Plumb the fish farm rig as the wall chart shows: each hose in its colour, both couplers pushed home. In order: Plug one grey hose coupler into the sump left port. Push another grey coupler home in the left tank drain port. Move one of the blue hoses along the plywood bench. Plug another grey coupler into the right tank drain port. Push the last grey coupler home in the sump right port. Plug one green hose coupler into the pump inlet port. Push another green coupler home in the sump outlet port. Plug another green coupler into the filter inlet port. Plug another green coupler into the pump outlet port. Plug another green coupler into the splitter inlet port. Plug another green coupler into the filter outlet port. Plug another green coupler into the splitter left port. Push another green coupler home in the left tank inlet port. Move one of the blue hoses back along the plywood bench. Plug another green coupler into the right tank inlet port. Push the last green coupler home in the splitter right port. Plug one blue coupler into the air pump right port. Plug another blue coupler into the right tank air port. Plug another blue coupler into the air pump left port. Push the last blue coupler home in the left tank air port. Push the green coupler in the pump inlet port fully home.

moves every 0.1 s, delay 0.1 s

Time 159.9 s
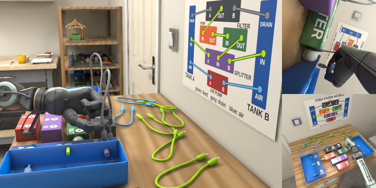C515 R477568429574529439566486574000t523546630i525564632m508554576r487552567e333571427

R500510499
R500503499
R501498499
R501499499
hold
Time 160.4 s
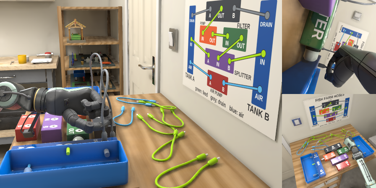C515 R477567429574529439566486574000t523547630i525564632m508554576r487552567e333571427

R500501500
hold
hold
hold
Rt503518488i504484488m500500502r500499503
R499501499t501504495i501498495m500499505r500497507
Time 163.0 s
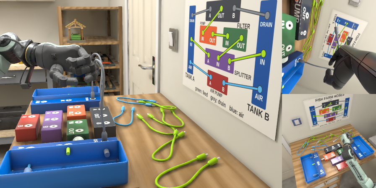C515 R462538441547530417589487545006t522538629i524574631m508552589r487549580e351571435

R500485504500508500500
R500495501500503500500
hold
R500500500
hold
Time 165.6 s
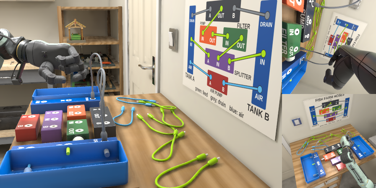C515 R455543443553534422584493554006t522538629i524574631m508552589r487549580e342571428

R507518501501481507500
R507518501501482506500
R506518501501482505500
R505518500501483505500
R505519500501483505500
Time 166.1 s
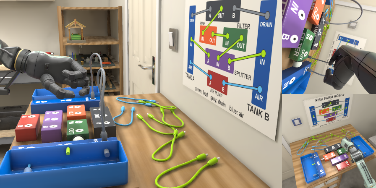C515 R459554445572542445561502580006t522538629i524574631m508552589r487549580e333571425

R505519501501483504500
R505519501502484504500
R505520501502484503500
R505519500502483502500
R504519499502483502500
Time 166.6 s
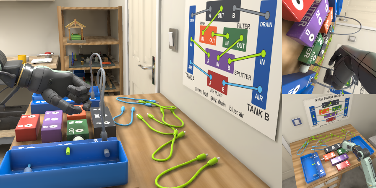C515 R462565446582549470532503595006t522538629i524574631m508552589r487549580e332571428

R506518499502483502500
R508515499502483501500
R510511499501487500500
R512508499501494500500
R510505500
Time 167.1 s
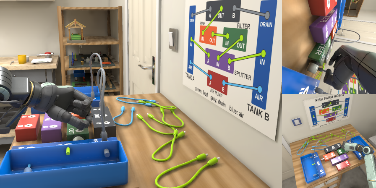C515 R467573446586550496505500600006t522538629i524574631m508552589r487549580e340571428

R504502500500500501500
hold
hold
R501500500
R504502499502500501500
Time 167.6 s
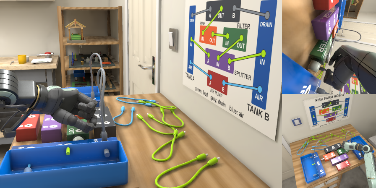C515 R469574446586551497504500600006t522538629i524574631m508552589r487549580e342571428

R507504498503500502500
R510503498502500502500
R511501499
R510501500
R508501500
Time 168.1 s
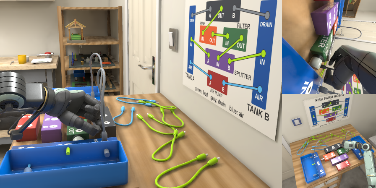C515 R473575446585553498504497600006t522538629i524574631m508552589r487549580e346571428

R505499500
hold
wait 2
Rt500503500i500496500
Rt500505500i500495500
Ri501495500
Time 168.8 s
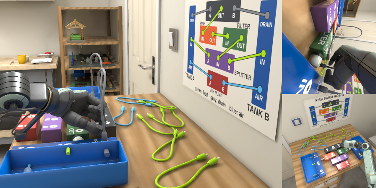C515 R475575446585553498504497600003t522540629i524572631m508552589r487549580e348571427

Rt501504500i501494500
Ri501495500
Rt500503500i500494500
Rt500504500i501494499
Rt500505499i501494498
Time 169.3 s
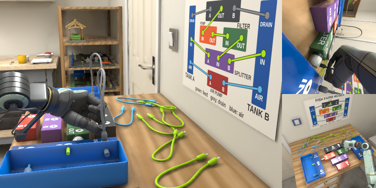C515 R475575446585553498504497600000t522544630i525565632m508552589r487549580e348571427

Rt500505497i501494497
R500501500t502515491i503486490m500500497r500500497
Rt503523485i505478484m500499496r500500496
Rt504526483i506476482m500500496
Rm500500496r500500497
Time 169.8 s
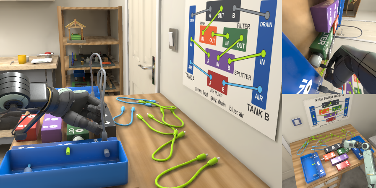C515 R475575446585553498504497600000t523545629i525563631m508552586r487549576e348571427

Rm500500496r500500497
Rm500500496r500500497
Rm500500496r500501497
Rm500500496r500501497
R500495500m500500496r500501497
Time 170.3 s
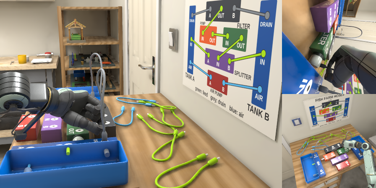C515 R475575446585553498504497600000t523545629i525562631m508552580r487549572e348571427

R500485500m500501497r500501497
R500476500
R500472500m500501499r500501498
R500475508499499499500r500501499
R500485524497499497500
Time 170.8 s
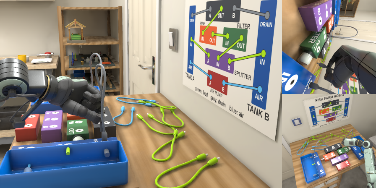C515 R475565446585553498504497600000t523545629i525562631m508554576r487551568e353571427

R500492536496499496500
R499494541495498495500
R499497535496498496500
R499501522497498497500
R499503510
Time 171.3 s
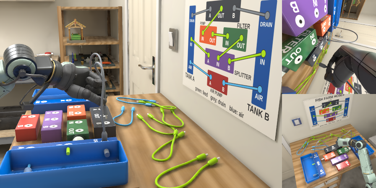C515 R475561464588547496501505600000t523545629i525562631m508554576r487551567e352571429

R500502503500499499500
hold
hold
R500502501499499501500
R500504501498499502500
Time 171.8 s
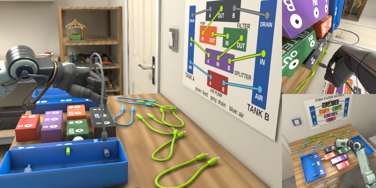C515 R475562466589546497500506600000t523545629i525562631m508554576r487551567e352571429

R501504500497499503500
R501503500497498503500
R500503501497498503500
R500504501498499503500
R500505500
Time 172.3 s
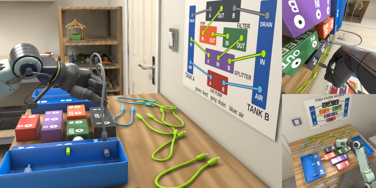C515 R475564466587550497497511599000t523545629i525562631m509554576r487551567e355570430

R500507500499500501500
R500509500
R500510500
R500512500500500500500
R500514500
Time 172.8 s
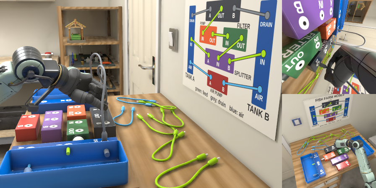C515 R475568466586551497497512599000t523546629i525562631m509554576r487551567e354571430

R500516500
R500518500
R500515500
R500514500
R500507500
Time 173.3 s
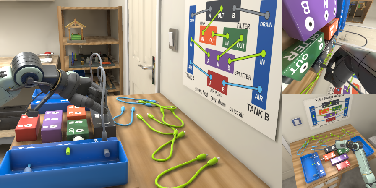C515 R475570466587550497497511599000t523545629i525562630m509554576r487551567e353571429

R500501500
R501500500
hold
hold
hold
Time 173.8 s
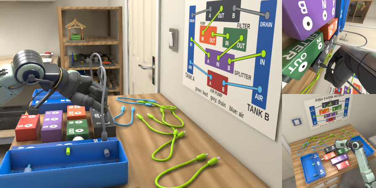C515 R475569466586551497497512599000t523545629i525562630m508554576r487551567e354571430

hold
Ri505478484
Rt502518489i503485489m500500502r500499503
R499502500t500504496i500500497m500498508r500497507
Rt499494499i498510500m499500510r500499509
Rt499493500i498511500m499501509r500499507
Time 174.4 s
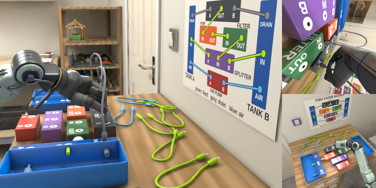C515 R475569466586551497497512599000t522544628i525566630m508552583r487549574e353571430

R500501500t500493501i499510501m500500503r500499506
Rt500495501i499504501m500500503r500499503
Rt500499500
Rt500501500i500499500m500500502
R499500500
R498499500m500500501
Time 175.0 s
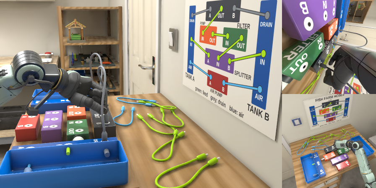C515 R475570466586551497497512599007t522538629i523575631m508553589r487548580e353571430

R494498500m500500501
R489497500
R483494501
R482492501501501501500
R490492504505508504500
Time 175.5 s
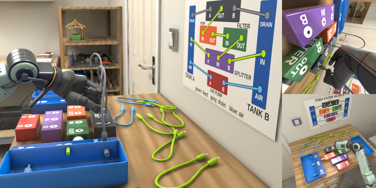C515 R469568466586551497497512599006t522538629i524575631m508553590r487548580e348571429

R500494507509515508500
R507494512511518510500
R511492516512519510500
R513490518513520509500
R516488518513521509500
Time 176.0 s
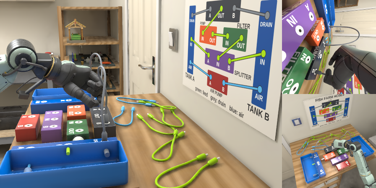C515 R471564472573566483527495596006t522538629i524575631m508553590r487548580e355570432

R519488516513520509500
R523490512514520508500
R526491506514521508500
R528492501513521508500
R529494495513520508500
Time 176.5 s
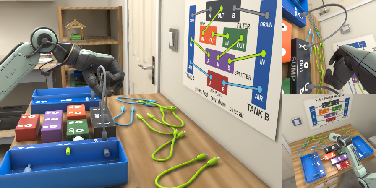C515 R482559478552582477565480574006t522538629i524575631m508553590r487548580e373565441

R530496489514520508500
R530497483514521507500
R530499477513521507500
R529502472513521507500
R528504468514521506500
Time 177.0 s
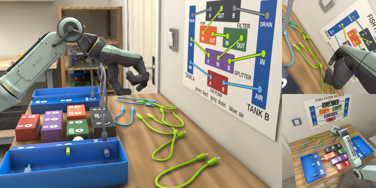C515 R498558469530594483591478536006t522538629i524575631m508553590r487548580e389558442

R527506465514520506500
R527507463514520506500
R526509462514521505500
R524510461514521504500
R523512462514521504500
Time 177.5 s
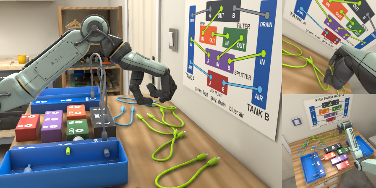C515 R512563450514599502599486491006t522538629i524575631m508553590r487548580e401552435

R523513463514521503500
R522516465513522502500
R521519466512523502500
R520522469511523501500
R519524472511523501500
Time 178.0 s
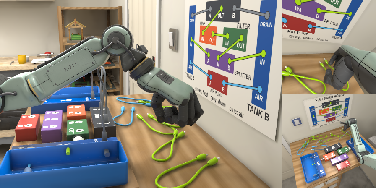C515 R525571431514597522586500449006t522538629i524575631m508553590r487548580e409546428

R517525477509523500500
R515524480507521499500
R511519486505516498500
R507513492503511499500
R503507497501506499500
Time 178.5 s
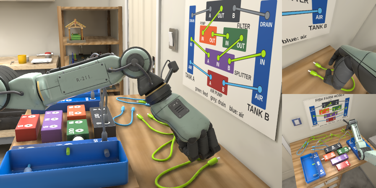C515 R534583420523592530562510422006t522538629i524575631m508553590r487548580e413542426

R501502500500502499500
hold
hold
R505506505498501503500
R509512510496501506500
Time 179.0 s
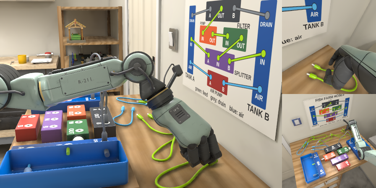C515 R534585419525592530558510419006t522538629i524575631m508553590r487548580e415540427

R508513509495501506500
R504513505496501505500
R501512503498501503500
R500510500
R500507499
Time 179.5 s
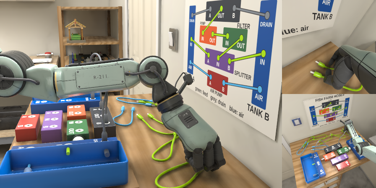C515 R537592423517596524556511418006t522538629i524575631m508553590r487548580e421533430

R500502500
hold
hold
Rt500501500i500498500
Rt500504500i500495500
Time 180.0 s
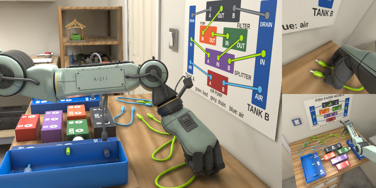C515 R537593423517596524556510418006t522539629i524574631m508553590r487548580e421534430

hold
Rt500504500i500495500
Rt500503500i500495500
Rt500503500i501495500
Rt500503500i501494500
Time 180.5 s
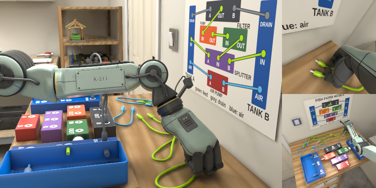C515 R537593423517596524556510418000t522544629i525566631m508553590r487548580e421534430

Rt500504500i501495499
Rt500504500i500495499
Rt500505499i500495498
Rt501505497i501495496
Rt502514491i503486490m500500497r500501497
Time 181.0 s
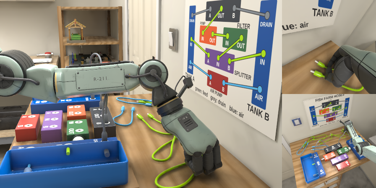C515 R537593423517596524556510418000t522546630i525564632m508553590r487548580e421534430

Rt504523485i505478483m500499496r500500496
Rt505525483i506476481
Rt504525483m500500496r500500497
Rm500500496r500500497
Rm500500496r500500497
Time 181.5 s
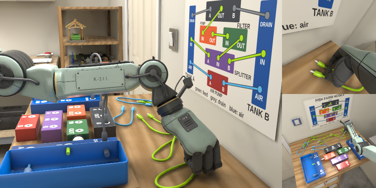C515 R537593423517596524556510418000t522547629i525563632m508552583r487549574e421534430

R500499500m500500496r500501497
R500491500m500500496r500501497
R500481500m500500496r500501497
R500474500499499499500m500501497r500501497
R499471500497498499500
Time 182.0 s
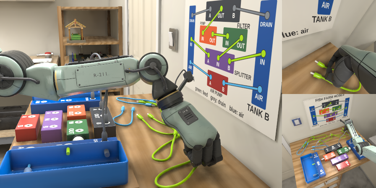C515 R537586423518596523557509418000t522547629i525563632m508553577r487550569e420534430

R498469499494496498500m500502499r500501498
R498467496491494496500m500501499r499502499
R497466493489493495500
R497464492488492495500
R495464491488492495500
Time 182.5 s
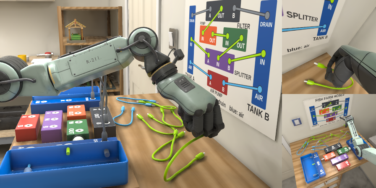C515 R536567419523597508566491425000t522547629i525563632m508554576r486552567e417538431

R495463491488492495500
R495464491487492495500
R495464491487492495500
R494465492488492495500
R492467494488493495500
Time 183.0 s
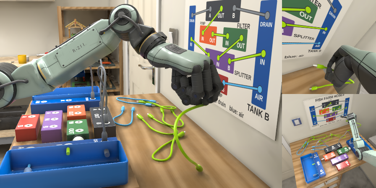C515 R533546413533594490574467441000t522547629i525563632m508554576r486552567e413542431

R490470499488493496500
R487473506487492497500
R485478515487492499500
R484482523487492500500
R483485529487491501500
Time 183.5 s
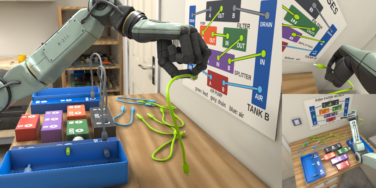C515 R527533417540588474579453461000t522547629i525563632m508554576r486552567e409546433

R482487533488491502500
R482488536488492502500
R482489538487492501500
R482489541487491501500
R481490542488491502500
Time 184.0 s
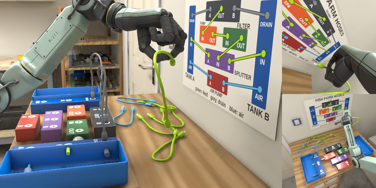C515 R516525438544580459585448490000t522547629i525564632m508554576r486552567e401550444

R481491541488491502500
R481492541488491501500
R479492541488491501500
R478492541488491502500
R477493540487491502500
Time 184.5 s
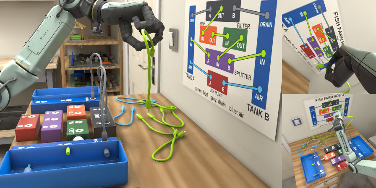C515 R505519461551570449585451518000t522547629i525564632m508554576r486552567e395552454

R476493538488491501500
R473494537488491501500
R471494535488492502500
R469495533488491502500
R467496531488491502500
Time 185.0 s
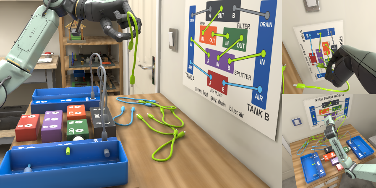C515 R489515481559558443581460543000t522547629i525564632m508554576r486552567e386555462

R464498528487491501500
R462498525487491501500
R462498521488491502500
R461499519488491502500
R461500518488491502500
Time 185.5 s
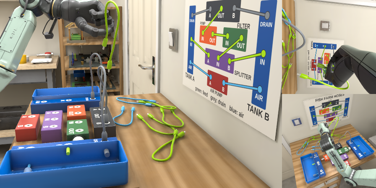C515 R469513495568545442572475565000t523547629i525564632m508554576r486552567e374559466

R462500517488491502500
R464499516488492502500
R466499515488492502500
R471500513488491502500
R477499510488492501500
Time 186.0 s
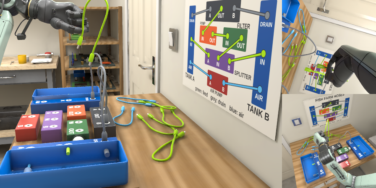C515 R451513503576534445560492579000t523547629i525564632m508554576r486552567e365561467

R485499506489493501500
R492501503492494502500
R497508501495496501500
R500513500i506475480
R500509499
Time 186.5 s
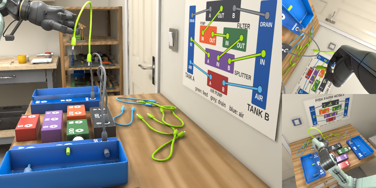C515 R445515506582527449551506586000t523547629i525564632m508554576r486552567e360563464

hold
R500500500
hold
hold
hold
